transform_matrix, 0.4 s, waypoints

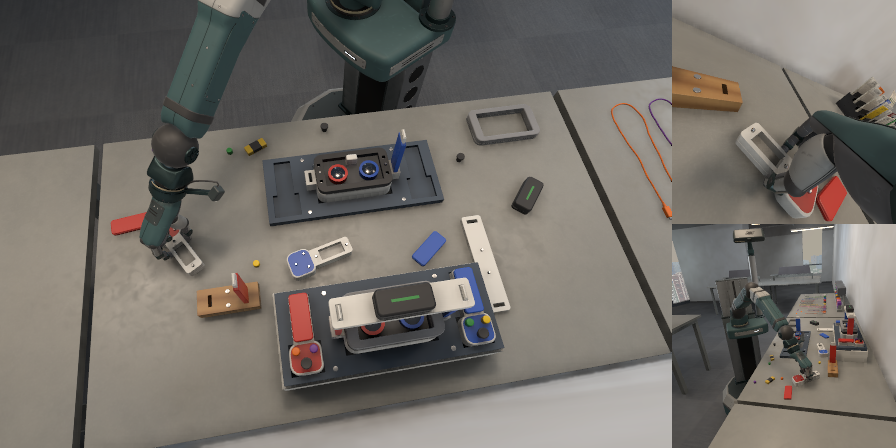R 739 243 22, 0 8 -100, 98 21 2, 21, tips 15 20 125, 15 68 125, 6 44 69. Base. Camera 684 658 826, -27 -28 -92, -77 64 3
matrix: -0.214 0.977 0.002 0.739 0.974 0.213 0.081 0.243 0.079 0.019 -0.997 0.022; gripper: 0.021; thumb: 0.015 0.020 0.125; index: 0.015 0.068 0.125; middle: 0.006 0.044 0.069
base: 0.000 0.000 0.000

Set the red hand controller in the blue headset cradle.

matrix: -0.443 0.894 0.067 0.738 0.890 0.448 -0.084 0.244 -0.105 0.022 -0.994 0.022; gripper: 0.006; thumb: 0.014 0.025 0.123; index: 0.016 0.063 0.125; middle: 0.006 0.044 0.068
